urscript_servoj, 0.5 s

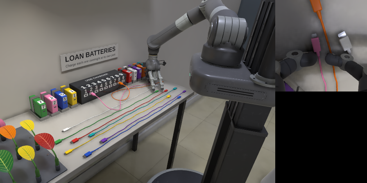R joints 89 77 47 89 128 -60 61, 375 -465 5, -3 6 -100, -51 86 7, 13, tips 0 -20 158, 30 125 157, 0 17 160, -30 125 157. Torso joints 862. Base. Camera 223 848 608, 16 -88 -46, -97 -22 8
servoj([1.5566, 1.3396, 0.8238, 1.5597, 2.2409, -1.0503, 1.0628])
rq_move(233)
set_thumb([0.000, -0.020, 0.158])
set_index([0.030, 0.125, 0.157])
set_middle([0.000, 0.017, 0.160])
set_ring([-0.030, 0.125, 0.157])
set_torso([0.862])
set_base([0.000, 0.000, 0.0000])

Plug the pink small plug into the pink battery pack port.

servoj([1.5563, 1.3393, 0.8235, 1.5606, 2.2417, -1.0506, 1.0635])
rq_move(255)
set_thumb([0.000, -0.014, 0.158])
set_middle([0.000, 0.008, 0.160])
set_ring([-0.030, 0.125, 0.156])
